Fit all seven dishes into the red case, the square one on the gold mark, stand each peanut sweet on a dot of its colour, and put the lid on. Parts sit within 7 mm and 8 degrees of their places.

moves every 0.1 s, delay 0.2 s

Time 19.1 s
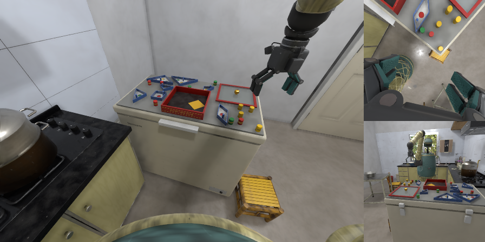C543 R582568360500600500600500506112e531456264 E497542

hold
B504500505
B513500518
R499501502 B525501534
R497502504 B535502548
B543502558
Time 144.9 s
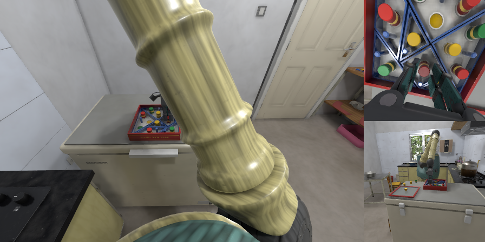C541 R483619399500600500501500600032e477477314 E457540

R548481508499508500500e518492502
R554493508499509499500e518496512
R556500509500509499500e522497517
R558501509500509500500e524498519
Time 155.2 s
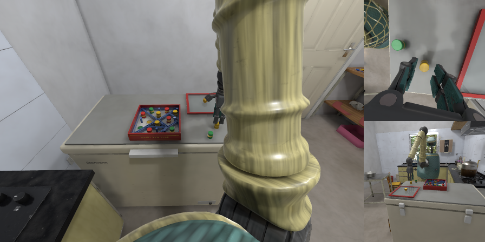C541 R549618391500600500514500599042e517465322 E457540

R500512499
R500508499
hold
hold
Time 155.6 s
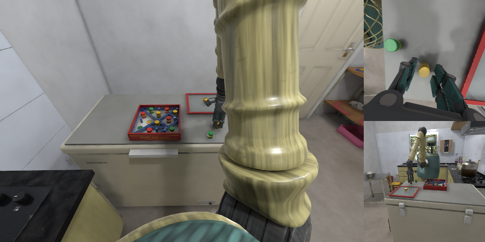C541 R550624390500600500514500599042e519468328 E457540

R499499499500500500480
hold
R500500500
hold
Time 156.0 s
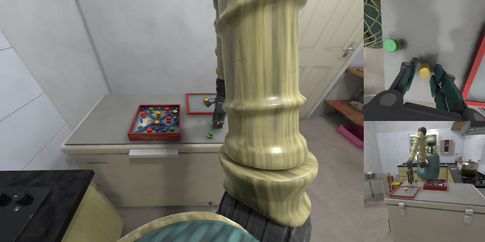C541 R549625390500600500514500599031e520468328 E457540

R500500500500500500497
hold
hold
R500487500e493496490
R498473500e487492478
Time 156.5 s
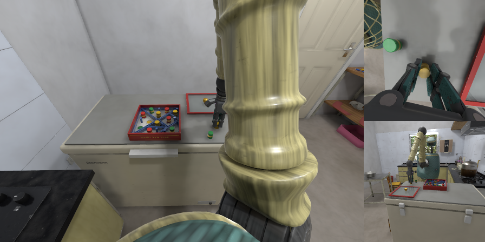C541 R550625390500600500514500599024e520468329 E457540

R489460500e480488467
R478454500e472489462
R463462502e466494466
R451475504e463500473
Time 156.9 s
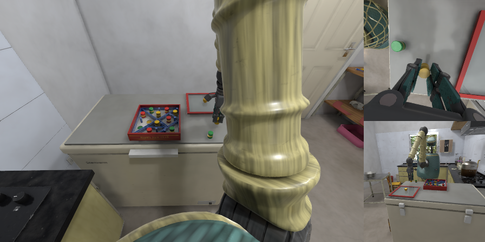C541 R548614391500600500514500599024e515464320 E457540

R444487505e463505481
R441494505e464507485
R441499504e466509488
R440501504e468510490
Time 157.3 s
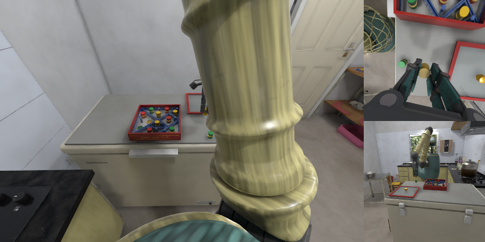C541 R525602392501600500514500599023e494465305 E457540

R440501505e469511490
R440501505e470512491
R440502504e472512491
R440502504e482508495
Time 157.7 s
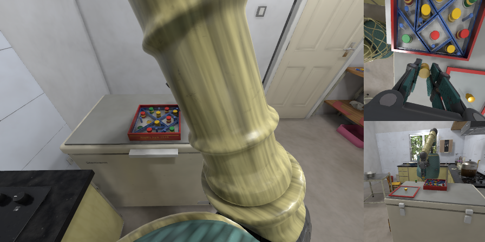C541 R502601394501600500514500599023e483469301 E457540

R440502505e491505499
R442503505e499502505
R448508504e496505508
R457514504e495506512
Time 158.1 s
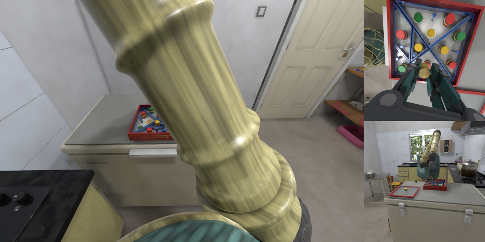C541 R475602396501600500514500599023e473473298 E457540

R470516503e502503516
R482514502e503502513
R492510501e501502508
R496507499
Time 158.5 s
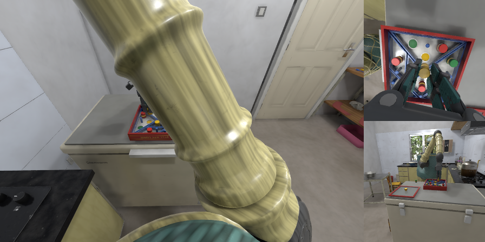C541 R457607397501600500514500599024e472476303 E457540

R499504499
R500502500
hold
R500500500
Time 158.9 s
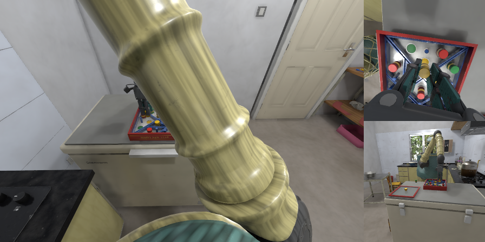C541 R454610398500600500514500599024e471477305 E457540

hold
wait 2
R500504500
R500510500501500500500
R500516500
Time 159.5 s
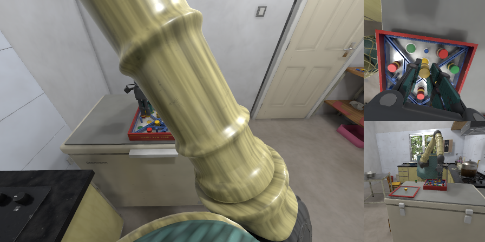C541 R454611398500600500514500599024e471477306 E457540

R500518499
R500517499
R500513500
R500509500
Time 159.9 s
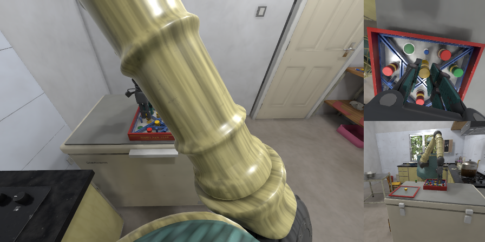C541 R454618398500600501514499599024e470479310 E457540

R500506499
hold
R500501500500500500508
hold
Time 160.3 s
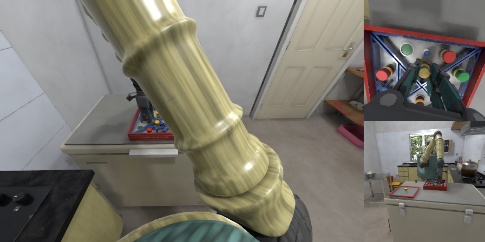C541 R454622398500600501514499599023e470480312 E457540

hold
hold
hold
hold
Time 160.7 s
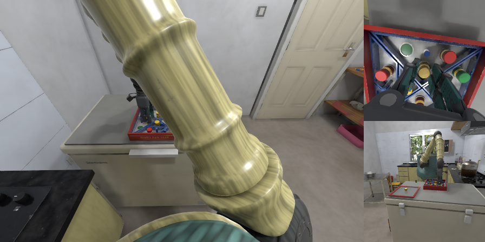C541 R454622398500600501514499599032e470480312 E457540

R500486499e500496490
R504473498500500500510e504490482
R520467492e515482480
R539470487e526477481
R553483484e531478487
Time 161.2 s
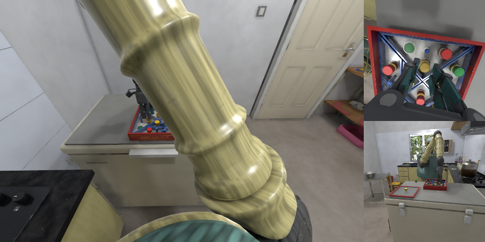C541 R456614397500600501514499599038e471478308 E457540

R558495482e532481493
R558500482e532483496
R560501481e533485497
R560501481e533486497
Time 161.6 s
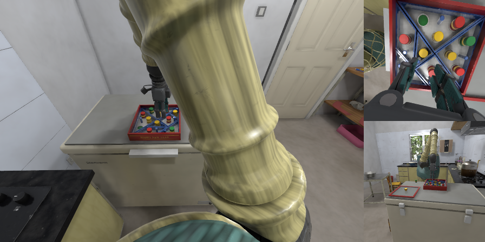C541 R482608389499600501514499599042e488466302 E457540

R560501481e533487497
R560501481e533489497
R560501481e533490497
R558502481e532492499
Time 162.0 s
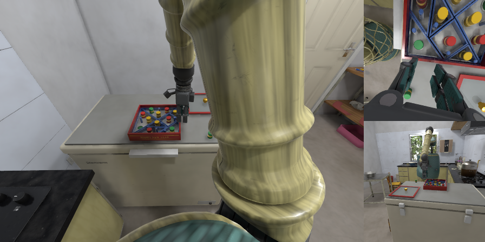C541 R509608381499600501514499599042e504460301 E457540

R555505483e531494502
R544510487e524498508
R531514490e516501512
R518513494
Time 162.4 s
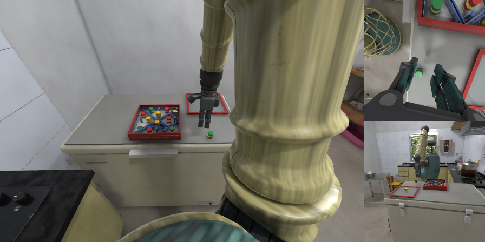C541 R532611374499600501514499599042e519457302 E457540

R509509497
R503506499
R501504500
hold
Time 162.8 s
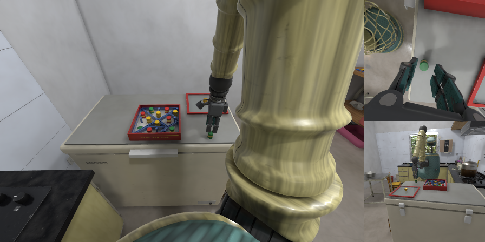C541 R537615372500600501514499599042e522458305 E457540

hold
hold
R499507500
R500514500
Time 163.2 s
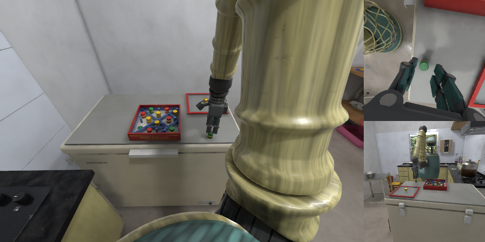C541 R537616372500600501514499599042e522458306 E457540

R501517500499501500500
R500517499
R499513499500500500500
R500508499
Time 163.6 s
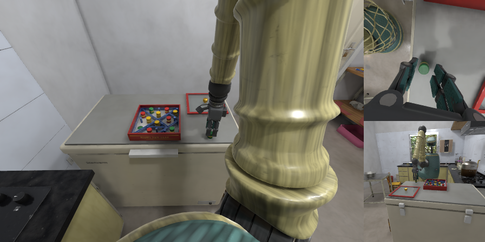C541 R537623372500600500515500599042e523460314 E457540

hold
R500501499
R499500500500500500480
hold
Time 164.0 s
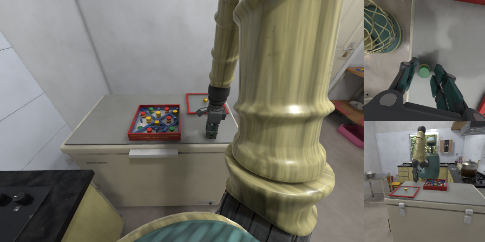C541 R538625372500600500515500599042e524461316 E457540

hold
hold
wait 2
R500487499
R498474499e490491472
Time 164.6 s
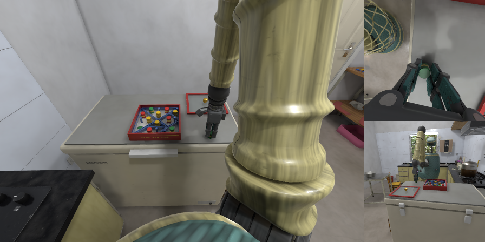C541 R537625372500600500515500599023e525461316 E457540

R490461500e481489460
R479455503
R464462506500498500500
R452475507500497500500
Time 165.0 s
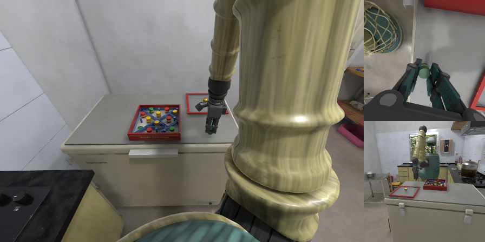C541 R536615372500600500515500599023e520458305 E457540

R444486509500497500500e467504486
R441494509500497500500e467507494
R441499509e470509498
R441500509500498501500e472510500
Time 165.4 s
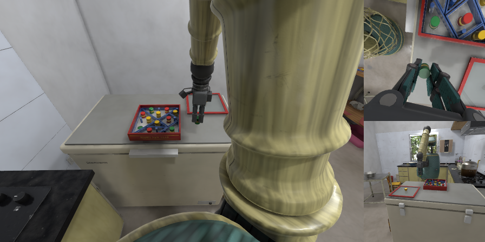C541 R513602376501600500510499599023e503458292 E457540

R441501509500497501500e473510501
R440501509500497501500e474510502
R441501508500497501500e474511502
R441501509500497502500e474512503
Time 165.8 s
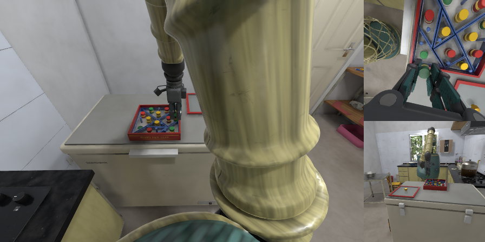C541 R491602379501600500507499600023e493462291 E457540

R441502509500498502500e474514504
R442503509500498501500e476514506
R449509508500498501500e488510515
R459514506e493508520
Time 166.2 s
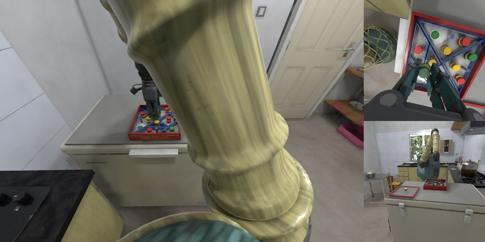C541 R465602383501600500503500600023e480467291 E457540

R472515505e493508515
R482513503
R491510501
R497506500
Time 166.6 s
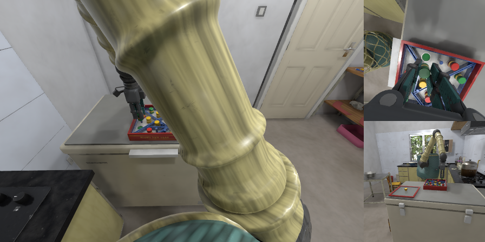C541 R447607385500600500502500600023e474472296 E457540

R500504500
R500502500
hold
hold
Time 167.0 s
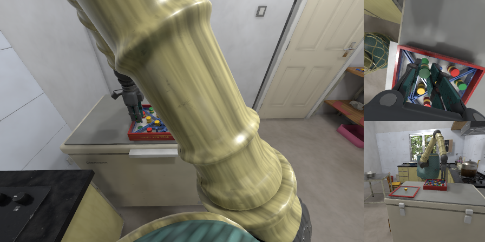C541 R444611386500600500502500600023e473473299 E457540

R500500500
hold
R500501500
R500504499
R500509499
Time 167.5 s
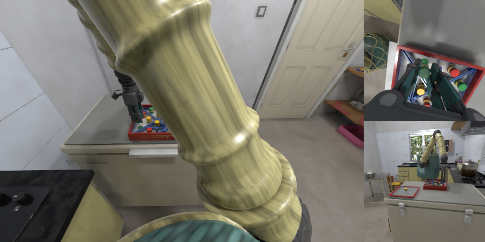C541 R444611386500600500502500600023e473473299 E457540

R500515499
R500519500
R500517500
R500513500
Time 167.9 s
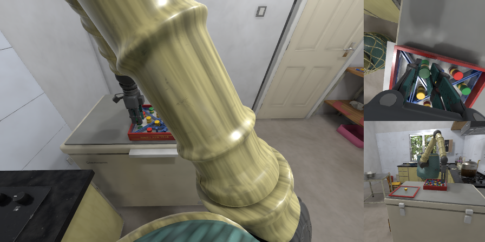C541 R444616386500600500502500600023e472475302 E457540

R500509499
R500506499e495503501
Re495502499
R500501500500499500508
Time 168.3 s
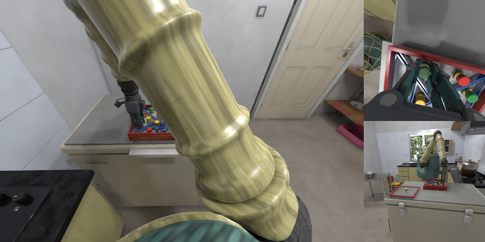C541 R444621385500600500502500600023e471477305 E457540

hold
R500500500
hold
hold
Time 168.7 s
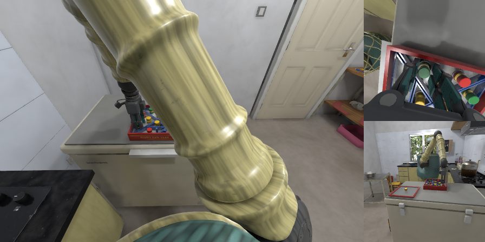C541 R444622386500600500501500600031e470478305 E457540

hold
R500488500
R503474502500501500523
R514466509501502500500
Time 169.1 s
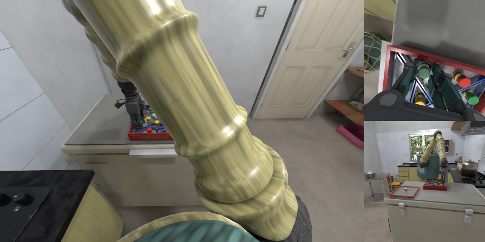C541 R444622385500600500501500600031e470478305 E457540

R527466518500503500500
R539478526499505500500e519492508
R546491531500506499500
R548498533500506499500
